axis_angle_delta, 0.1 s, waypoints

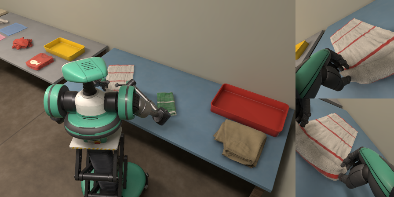R 505 -126 55, 12 8 -99, 98 14 13, 17, tips 15 33 124, 21 65 127, 4 64 125, -14 68 122, -29 69 110. L 532 68 55, 14 -10 -99, -99 5 -14, 19, tips 15 -31 124, 22 -64 126, 2 -66 125, -13 -67 123, -29 -69 110. Base. Camera -891 -403 1296, 73 7 -68, 6 -100 -3

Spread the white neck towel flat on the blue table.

right position: -0.4 -0.1 0.1; gripper: 4.7; thumb: 0.0 -1.6 0.1; index: 0.0 1.4 -0.3; middle: 0.1 1.5 -0.1; ring: 0.0 0.6 -0.1; little: 0.1 0.8 -0.1
left position: -0.4 0.0 0.1; rotation: 0.01 -0.97 0.25 0.8; gripper: 4.5; thumb: 0.0 1.4 0.0; index: -0.1 -1.2 -0.2; middle: 0.2 -0.9 0.0; ring: 0.1 -0.7 -0.1; little: 0.1 -0.6 -0.1
base: 0.0 0.0 0.0
